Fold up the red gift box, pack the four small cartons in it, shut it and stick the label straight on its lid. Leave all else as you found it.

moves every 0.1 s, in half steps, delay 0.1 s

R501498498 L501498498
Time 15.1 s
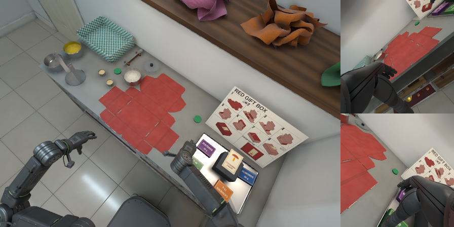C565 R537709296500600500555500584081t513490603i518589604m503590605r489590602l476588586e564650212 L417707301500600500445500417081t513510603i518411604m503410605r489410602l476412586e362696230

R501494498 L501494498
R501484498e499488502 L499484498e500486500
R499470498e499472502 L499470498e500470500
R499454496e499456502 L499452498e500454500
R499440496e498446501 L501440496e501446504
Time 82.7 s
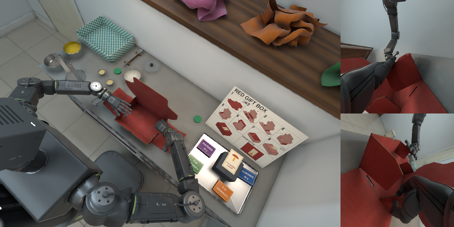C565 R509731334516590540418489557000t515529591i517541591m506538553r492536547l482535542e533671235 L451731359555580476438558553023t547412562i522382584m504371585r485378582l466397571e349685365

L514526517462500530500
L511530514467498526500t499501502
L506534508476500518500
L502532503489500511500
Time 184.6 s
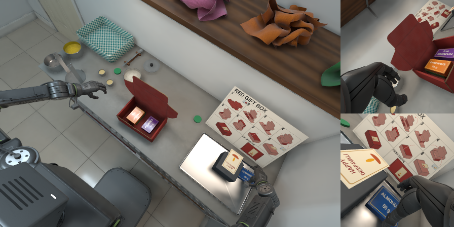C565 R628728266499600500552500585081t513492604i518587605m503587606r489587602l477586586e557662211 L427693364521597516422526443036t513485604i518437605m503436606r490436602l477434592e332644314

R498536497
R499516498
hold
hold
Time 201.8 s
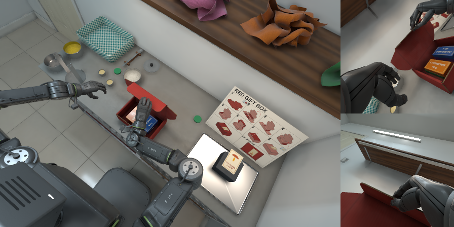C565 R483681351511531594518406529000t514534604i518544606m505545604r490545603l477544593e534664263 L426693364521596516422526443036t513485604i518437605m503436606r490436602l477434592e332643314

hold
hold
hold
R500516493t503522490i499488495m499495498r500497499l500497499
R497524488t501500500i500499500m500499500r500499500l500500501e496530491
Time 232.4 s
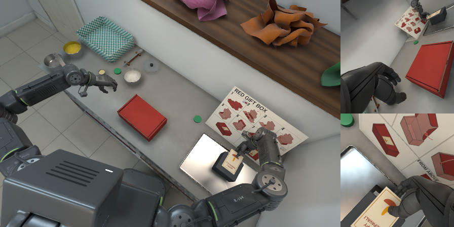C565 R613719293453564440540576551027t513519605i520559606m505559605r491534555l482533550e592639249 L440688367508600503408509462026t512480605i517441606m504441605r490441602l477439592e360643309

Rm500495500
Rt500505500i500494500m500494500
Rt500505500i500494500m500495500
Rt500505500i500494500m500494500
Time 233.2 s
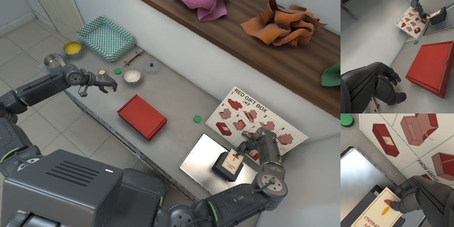C565 R613719293453565440540576551002t513531605i520546606m505545606r491534555l482533550e592639249 L440688367508600503408509462026t512480605i517441606m504441605r490441602l477439592e360643309

Rt500506498m500498499
Rt501513495i498493497m499497497r500500498l500500498
Rt502519492i498492496m499495496
Rr500500497
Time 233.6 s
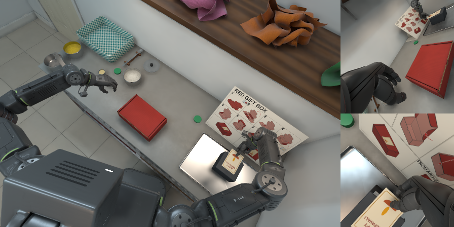C565 R612719293453564440540577551000t513532605i520543605m505543605r491534554l482533549e592639249 L440688367508600503408509462026t512480605i517441606m504441605r490441602l477439592e360643308

Rt502517493i498494497l501500498
Rt502516493m500494497r500500498
R500498500r500500498l501500498
R503492503r500500498l500500498
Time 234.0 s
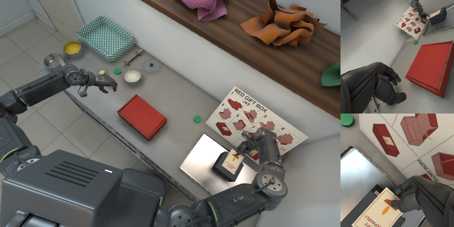C565 R612719293453564439540577551000t513533604i520543605m505543604r492533552l483533547e592639249 L440688367508600503408509462026t512480605i517441606m504441605r490441602l477439592e360643309

R506480506
R507462508r500500498l500500498
R507446508
R503430503e506462492
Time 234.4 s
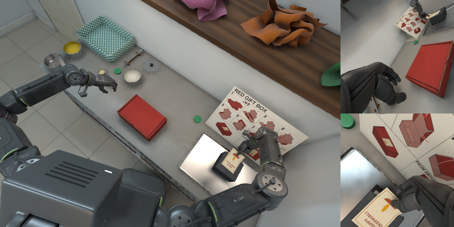C565 R613716294453564440540576551000t513534604i519543605m506542604r492533550l482533545e592638249 L440688367508600503408509462026t512480605i517441606m504441605r490441602l477439592e360643309

R499418498t501514494r500501499l500501499e508454485
R496410495e505438490 Le502504501
R496416495e500434494
R497438497
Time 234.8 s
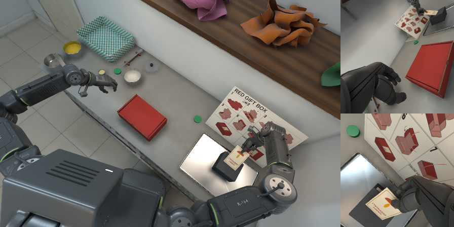C565 R613703294453565440540576551000t513534604i519543605m506542604r492534548l482534544e593628246 L440688367508600503408509462026t512480605i517441606m504441605r490441602l477439592e360643308

Rr500501499l500501499
hold
hold
hold
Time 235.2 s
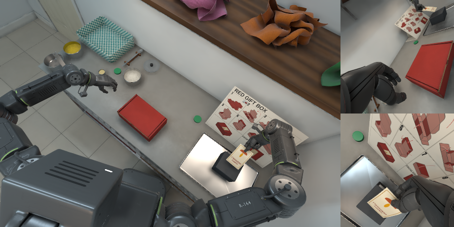C565 R613697294453565440540576551000t513534604i519543605m506542604r492535548l482535543e593625246 L440688368508600503408509462026t512480605i517441606m504441605r490441602l477439592e360643308

Rr500501499
hold
R495498497
hold
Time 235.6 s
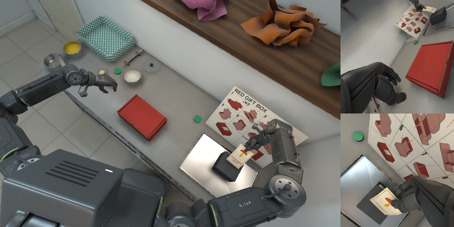C565 R613697294453564440540576551000t513534604i519543605m506542604r492536547l482535543e593625246 L440688367508600503408509462026t512480605i517441606m504441605r490441602l477439592e360643308

hold
hold
R494498500500498500500
R474498512502484499500
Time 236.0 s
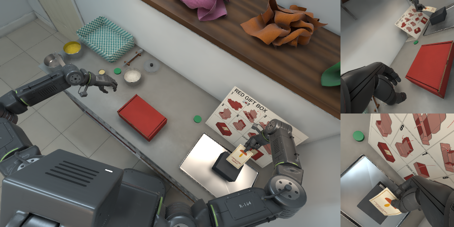C565 R613697294453564439539576551000t513534604i519543605m506542604r492536547l482535543e593625245 L440688367508600503408509462026t512480605i517441606m504441605r490441602l477439592e360643308

R451496525504470499500
R433494535506458498500
R426492537508454498500
R424492538508452498500e493486519
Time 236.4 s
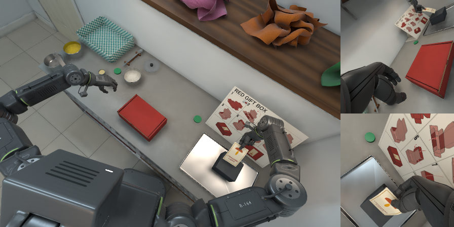C565 R604696299467566433529575560000t513534604i519543605m506542604r492536547l482535543e592624247 L440688367508600503408509462026t512480605i517441606m504441605r490441602l477439592e360643308

R424492538508452500500e491480524
R423492536508452500500e490484530
R423492536508452500500
R423494536508452500500
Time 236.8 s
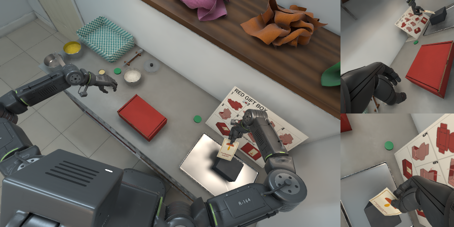C565 R592695305487570430511572569000t513534604i519543605m506542604r492536547l482535543e591621250 L440688367508600503408509462026t512480605i517441606m504441605r490441602l477439592e360644308

R425494535508452498500
R425494535508452500500
R425492535508452500500
R425494535507452502500e481488541
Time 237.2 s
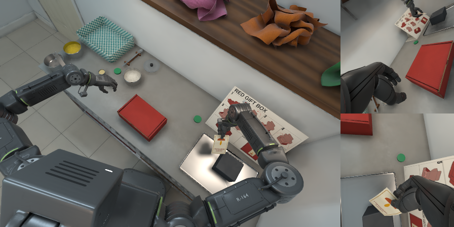C565 R580695312508573432492568572000t513534604i519543605m506542604r492536547l482535543e589620256 L440688368508600503408509462026t512480605i517441606m504441605r490441602l477439592e360644308

R425494535507452504500e479490546
R427494535507452504500e478490544
R427494535507452504500e477494542
R426492533507452504500e476498545
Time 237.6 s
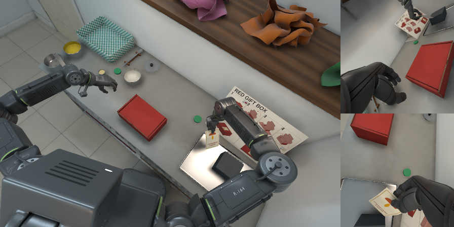C565 R569694319525576440470565570000t513534604i519543605m506542604r492536547l482535543e586618263 L440688368508600503408509462026t512480605i517441606m504441605r490441602l477439592e360643308

R426492533506452506500e474494544
R426492533508452506500e474498544
R428494532507454504500e472498544
R428494530507454502500e470500545
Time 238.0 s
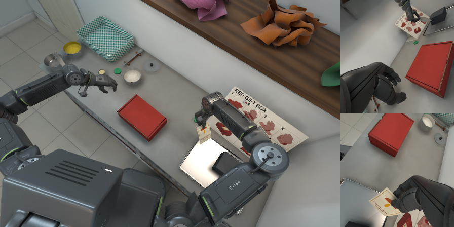C565 R557693325538579452450562561000t513534604i519543605m506542604r492536547l482535543e581617270 L440688368508600503408509462026t512480605i517441606m504441605r490441602l477439592e360644308

R425496529505452503500e468502545
R424498525502452501500e464500547
R423498523502452499500e459500550
R424500519501452496500e453498552
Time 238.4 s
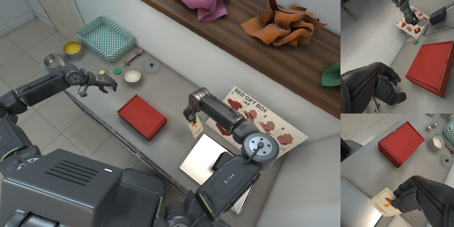C565 R545693330550580465435560546000t513534604i519543605m506542604r492536547l482535543e576616278 L440688368508600503408509462026t512480605i517441606m504441605r490441602l477439592e360643308

R423500515498452494500
R422500513498452494500t500514494m499496498
R422500513498452494500
R424502513498452494500
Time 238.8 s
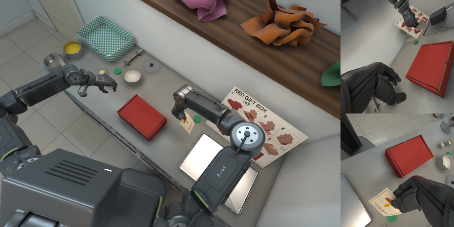C565 R532693334560577480427563526000t513534604i519543605m505543604r492536547l482535543e567616286 L440688368508600503408509462026t512480605i517441606m504441605r490441602l477439592e360644308

R424502511498452492500
R424502511498452492500e436500545
R424502513498452492500e435498541
R424500513500452494500e426484539
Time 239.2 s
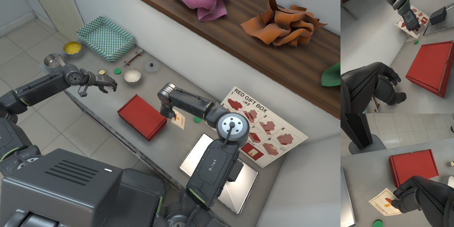C565 R518693337567574499426567501000t512534604i519543605m505543604r492536547l482535543e557616293 L440688368508600503408509462026t512480605i517441606m504441605r490441602l477439592e360644308

R424500513500452494500e425484535
R426500512502452493500e430488530
R426500512502452493500e435498526
R428502510505452494500e442502522
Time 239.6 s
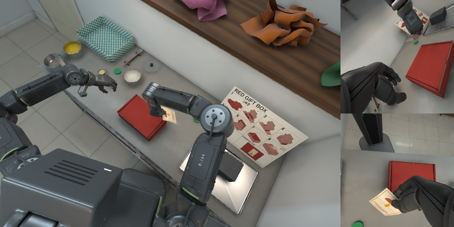C565 R506693340568571516431570484000t512534604i519543605m505543604r492536547l482535543e545614298 L439688368508600503408509462026t512480605i517441606m504441605r490441602l477439592e360644308

R428502510505452494500
R428502511505452494500
R426502512505452494500
R426500512505452494500e449528518
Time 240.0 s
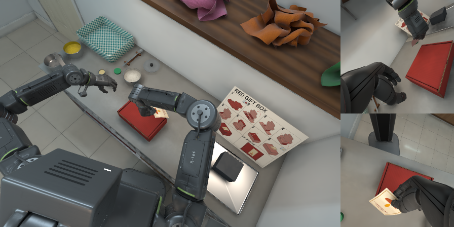C565 R492694343562568539442573465000t512534604i519543605m505543604r492536547l482535543e536615302 L440688368508600503408509462026t512480605i517441606m504441605r490441602l477439592e360644308

R428500511504450493500e457540515
R428500511504450493500e462552514
R435500512505454494500e464558513
R452500508503468497500
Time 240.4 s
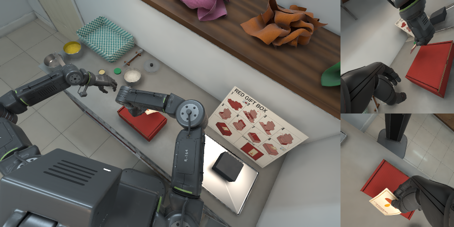C565 R481694346553565554455576453000t512534604i519543605m505543604r492536547l482535543e529623304 L440688368508600503408509462026t512480605i517441606m504441605r490441602l477439592e360644308

hold
hold
hold
hold
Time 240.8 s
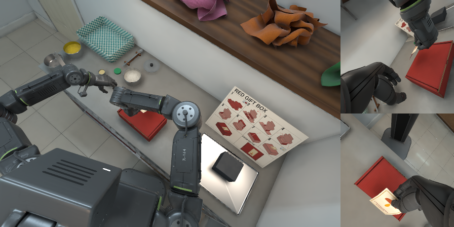C565 R478694347549564558459576451000t512534604i519543605m505543604r492536547l482535543e527625305 L440688368508600503408509462026t512480605i517441606m504441605r490441602l477439592e360643308

hold
hold
R505498496
hold
hold
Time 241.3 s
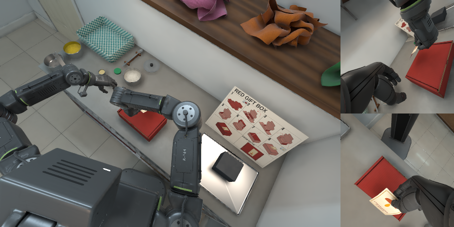C565 R478694347549564558458577451000t512534604i519543605m505543604r492536547l482535543e528625305 L440688368508600503408509462026t512480605i517441606m504441605r490441602l477439592e360643308

hold
hold
R500528494499494498500e502536501
R498554488499492498500e504568501
R494568481499492498500e501584498 Le501498504
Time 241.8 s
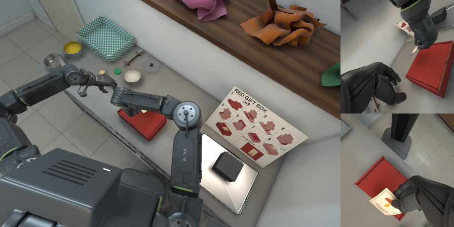C565 R478696347549564559460577450000t512534604i519543605m505543604r492536547l482535543e528629305 L439688368508600503408509462026t512480605i517441606m504441605r490441602l477439592e360643308

R486564475e496582495
R481554472e490564495
R479550471
R481548472
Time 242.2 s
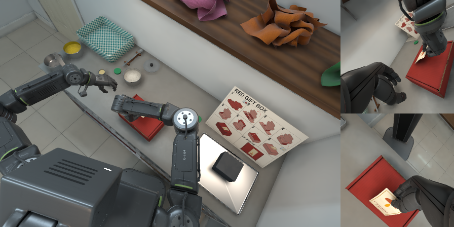C565 R476707343548564560461577449000t512534604i519543605m505543604r492536547l482535543e527641304 L440688368508600503408509462026t512480605i517441606m504441605r490441602l477439592e360643309

R485544477e488542493
R491530484
R497516490
hold
